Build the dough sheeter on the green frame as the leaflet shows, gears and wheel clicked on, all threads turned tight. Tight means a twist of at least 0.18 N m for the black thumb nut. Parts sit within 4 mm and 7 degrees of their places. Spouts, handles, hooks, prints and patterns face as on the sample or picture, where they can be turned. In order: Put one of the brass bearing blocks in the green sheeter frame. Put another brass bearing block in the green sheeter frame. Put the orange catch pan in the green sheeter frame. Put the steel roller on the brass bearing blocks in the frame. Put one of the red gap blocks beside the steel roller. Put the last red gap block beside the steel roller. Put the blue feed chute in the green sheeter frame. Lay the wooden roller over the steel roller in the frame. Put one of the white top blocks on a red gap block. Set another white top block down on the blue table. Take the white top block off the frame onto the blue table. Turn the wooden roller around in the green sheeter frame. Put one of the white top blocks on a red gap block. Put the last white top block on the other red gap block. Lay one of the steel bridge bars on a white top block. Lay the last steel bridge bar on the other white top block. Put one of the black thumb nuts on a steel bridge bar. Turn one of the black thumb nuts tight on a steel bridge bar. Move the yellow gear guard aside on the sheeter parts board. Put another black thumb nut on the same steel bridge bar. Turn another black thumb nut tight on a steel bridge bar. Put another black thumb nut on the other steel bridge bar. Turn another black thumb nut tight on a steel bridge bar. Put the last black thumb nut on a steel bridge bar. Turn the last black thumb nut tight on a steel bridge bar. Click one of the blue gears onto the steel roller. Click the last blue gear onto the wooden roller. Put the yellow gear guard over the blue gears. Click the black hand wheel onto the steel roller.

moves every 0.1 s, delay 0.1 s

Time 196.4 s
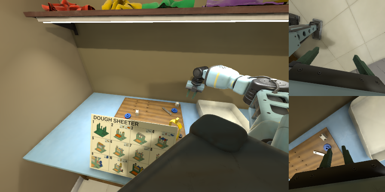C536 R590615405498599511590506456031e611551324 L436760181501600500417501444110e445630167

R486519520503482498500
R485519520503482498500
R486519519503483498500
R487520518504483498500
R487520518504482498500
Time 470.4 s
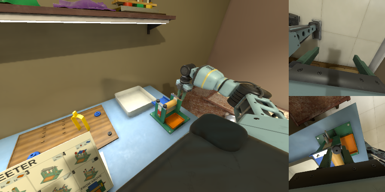C536 R569610398500600500559500420033e604560329 L436761182501600500417501444110e444630168

R500500500499445500500e500497500
R500500500500445500500
R500499500500445501500
R500500500499445500500
R500501500499445500500
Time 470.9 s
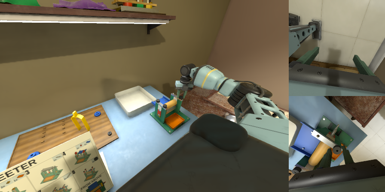C536 R569610398500600500600500500033e604559329 L436761182501600500417501444110e444630169

R500501500499445500500
R500500500500445501500
R500500500500445501500
R501500500500445500500e501496500
R500500500500445500500
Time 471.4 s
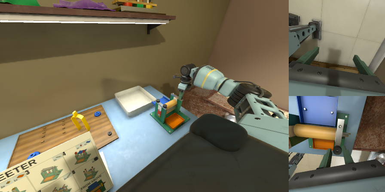C536 R569610398500600500550500587033e604559329 L436761182501600500417501444110e444630169

R500499500500445500500
R500500500499445500500
R500500500499450500486
R500500500500487500500
R500500500500529500500
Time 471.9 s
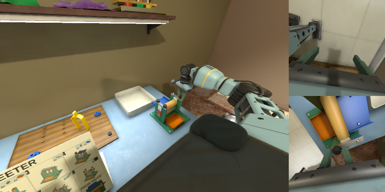C536 R570610398500600500453501588026e604559330 L436761182501600500417501444110e444630168

R500500500501550500500
R500500500501555500492
R500500500500556500500e500498500
R500500499500555500500
R500500499500555499500
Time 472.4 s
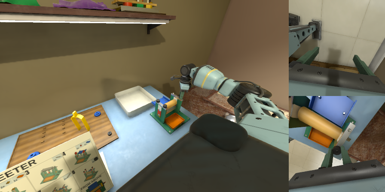C536 R570610398500600500532500595025e604559329 L436761181501600500417501444110e444630168

R500500499500555499500
R500500499501555499500
R500500499501555499500
R499500498500555499500
R499500498500555499500e501498499
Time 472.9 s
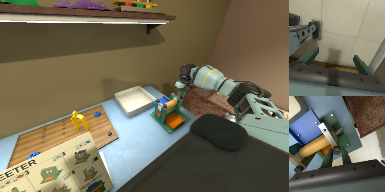C536 R570610398500600500598500520025e604559329 L436761182501600500417501444110e444630168

R499500498500555499500
R499500498500555499500
R499500498500555499500
R499500498500555499500
R498500499500555500500
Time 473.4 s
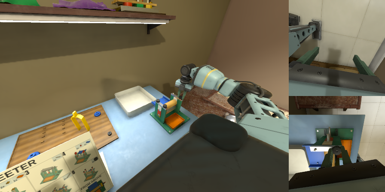C536 R570610398500600500566500425025e604559329 L436761181501600500417501444110e444630168

R498500499500555500500
R498500499500555500500e500498500
R498500499500553500500
R498500499500534500500
R498500500500512500500
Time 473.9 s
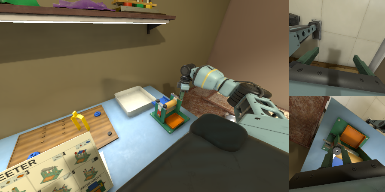C536 R570610398500600500470500405025e604559329 L435761182501600500417501444110e444630169

R498500500500502500500
hold
R498500500500497500510
R498500500500478500507
R499500500500457500500
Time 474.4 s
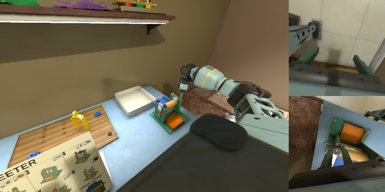C536 R569611398500600500464500407035e604560329 L436761182501600500417501444110e444630169

R500500500500447500500
R501500500499445500500
R501500500499445500500
R500500500499445501500
R499500500500445501500
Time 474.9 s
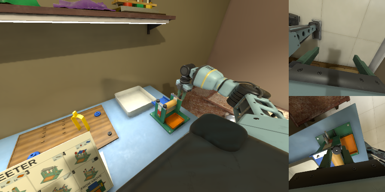C536 R570610398501600500559499419032e603560329 L436761182501600500417501444110e444630169

R500500500500445501500e501496500
R500500500500445500500
R500499500500445500500
R500500500499444500500
R500500500499444500500
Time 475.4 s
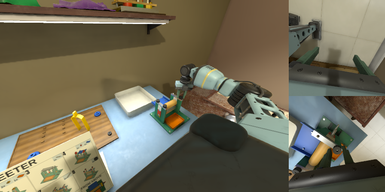C536 R569610398500600500600500500032e604559329 L436761182501600500417501444110e444630169

R500501500500445500500
R500500500500445500500
R501499500499445500500
R500500500499445500500e500497500
R500500500500445501500
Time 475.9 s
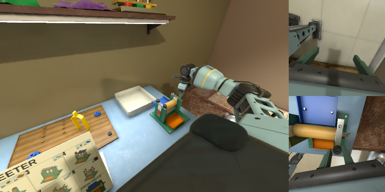C536 R570610398500600500550500587032e603560330 L436761182501600500417501444110e444630169

R500500500500445501500
R500500500500445500500
R500500500500450500487
R500500500500487500500
R500500500500530500500
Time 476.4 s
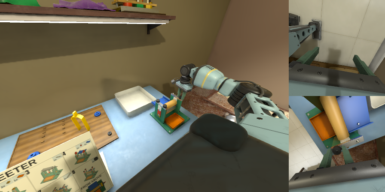C536 R569610398500600500453500588032e604559329 L436761182501600500417501444110e444630169

R500500500500551500500
R500500500500554500500e501498499
R500501499500555499500
R500501499500555499500
R500500499500555500492
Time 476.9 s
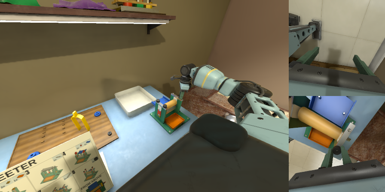C536 R570610398500600500542500591025e604559329 L436761182501600500417501444110e444630168

R500500499500555500500
R500500499500555500500
R500500498500555499500
R500500498500555499500e501498500
R499500498500555499500
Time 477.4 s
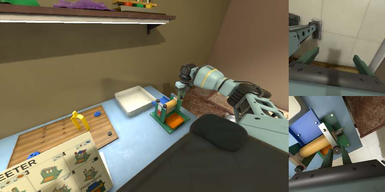C536 R570610398500600500598500520025e604560329 L436761182501600500417501444110e444630168

R499500498500556499500
R499500498500555499500
R499500498500555499500
R499500498500555499500
R498500499500555500500
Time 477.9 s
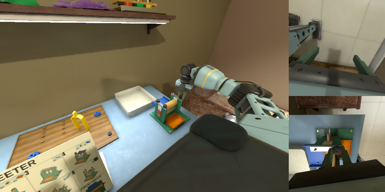C536 R570610398500600500558500418025e604560329 L436760181501600500417501444110e444630168

R498500499500555500500e499498501
R498500499500555500500
R498500499500552500500
R498500499500534500500
R498500500500513500500
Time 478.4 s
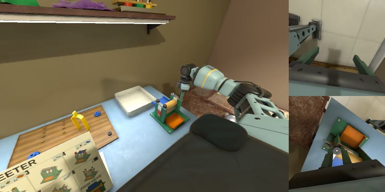C536 R570610398500600500470500405025e604559329 L436761182501600500417501444110e444630168

hold
hold
R498500500500476500510
R498500500500453500507
R498500500500444501500
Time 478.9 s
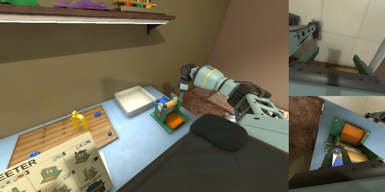C536 R570610398500600500471500404025e604560329 L436761182501600500417501444110e444630168

R498500499499443501500
R498500499499443501500
R498500499499443501500e500497500
R500500500500444500500
R501500501500445500500
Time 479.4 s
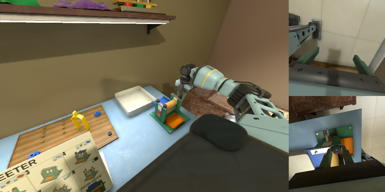C536 R569610398500600500569500427032e604559329 L436761182501600500417501444110e444630169

R500501500499445500500
R500500500499445500500
R500500500500445500500
R500500500500445501500
R500500500499445501500
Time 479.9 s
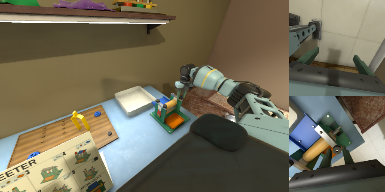C536 R569611398500600500597500523032e604559329 L436761182501600500417501444110e444630169

R500500500499445500500e500497500
R500500500500445500500
R500499500500445500500
R500500500500445500500
R500500500499444500500
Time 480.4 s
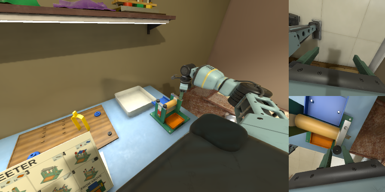C536 R570610398500600500529500596032e604559329 L436761182501600500417501444110e444630169

R500500500499444500500
R500500500500453501487
R500500500500491501500
R500500500500533500500
R500500500500552499500e500497500
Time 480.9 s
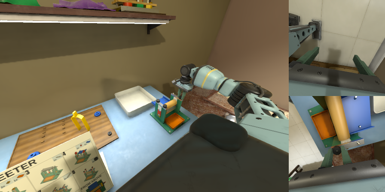C536 R570610398500600500456500590026e604559329 L436761182501600500417501444110e444630169

R500500500500555499500
R500500499500555499490
R500500499501555499500
R500500499501555499500
R500500499500555499500
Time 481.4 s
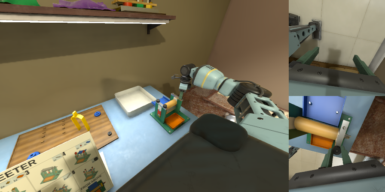C536 R569610398500600500553500585026e604559329 L436761181501600500417501444110e444630168

R500500499500555499500
R500500498500555499500
R500500498500555499500e501498499
R499500498500555499500
R499500498500555498500
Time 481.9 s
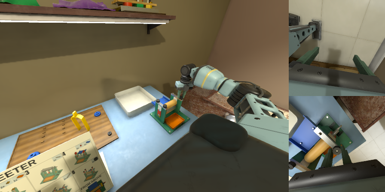C536 R570611398499600500600501497026e604559329 L435761182501600500417501444110e444630168

R499500498500555498500
R499500498500555499500
R498500498500555499500
R498500498500555499500
R498500499500555500500e499498502
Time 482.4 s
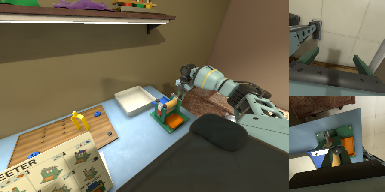C536 R570611398500600500538500408026e603560329 L435761182501600500417501444110e443630169

R499500500500555500500
R500500500500552500500
R501500499500534500500
R501500499500514500490
R501500499500504500490
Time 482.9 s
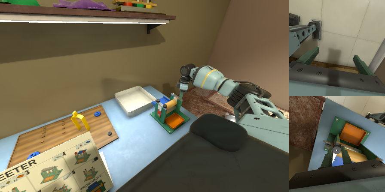C536 R569611398500600500463500407026e604560329 L436761182501600500417501444110e444630168

hold
hold
hold
hold
R500500499499479500510
R500500499499458500500
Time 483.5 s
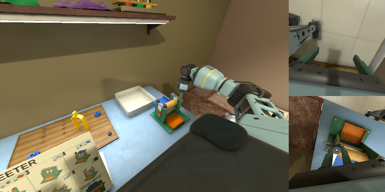C536 R570611398500600500464500407027e604560329 L436761182501600500417501444110e444630168

R500500500500450500500
R500500500500449500500
R500500500500449500500
R500500500499448500500
R500500500499449500500e500496501
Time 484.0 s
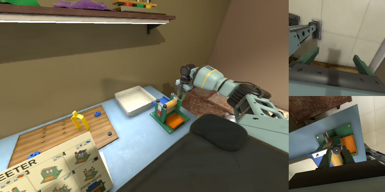C536 R570611398500600500563499422036e604560329 L436761182501600500417501444110e444630169

R500500500500449501500
R500499500500449501500
R500499500499449500500
R500500500499449500500
R500500500500449500500
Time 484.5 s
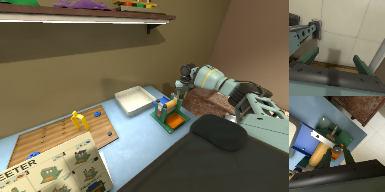C536 R570610398500600499600500498036e604559329 L436760181501600500417501444110e444630168

R500500500500449501500
R500499500500452500500
R500492500500470500500
R499482500500489500500
R497470499500496500500
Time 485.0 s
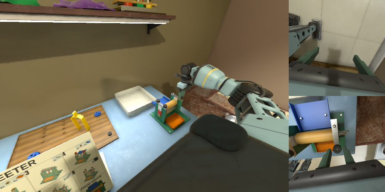C536 R570606398500600500574500567036e604558329 L436760181501600500417501444110e444630168

R492463497500496500500
R485465495500496500500e494490505
R479473492500496500500
R471482488499496499500
R463492485499495499500
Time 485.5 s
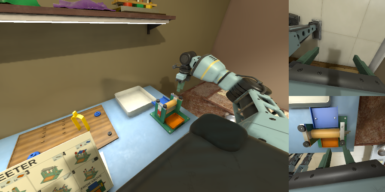C536 R562591395500600500569500572036e602555331 L436761182501600500417501444110e444630169

R456500483500495500500
R452508480500494501503
R452515480500494501500
R452518480500494500500
R452519480499493500500
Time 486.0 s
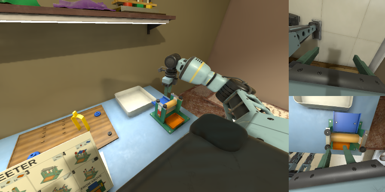C536 R537594385500600500561500579039e594558336 L436761182501600500417501444110e444630169

R452518480499493500500e476509510
R453519480500494500500e474508509
R453519480500494501500
R452518481500494501500
R452520481500494500500
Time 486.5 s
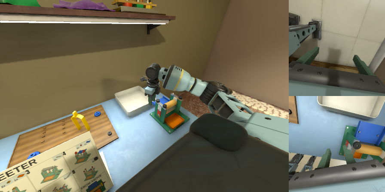C536 R511605375500600500551500586039e580564341 L435761182501600500417501444110e443630169

R453519481500494500500
R453519481500493500500
R453519481500493501500
R453521481500494501500e461509501
R453522482500494500500
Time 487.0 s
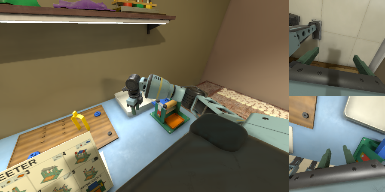C536 R484616364500600500540500592039e559571343 L436761182501600500417501444110e444630169

R453521483500494500500
R453521484500494501500
R453524485500493501500
R454526486500493500500
R455527487500494500500
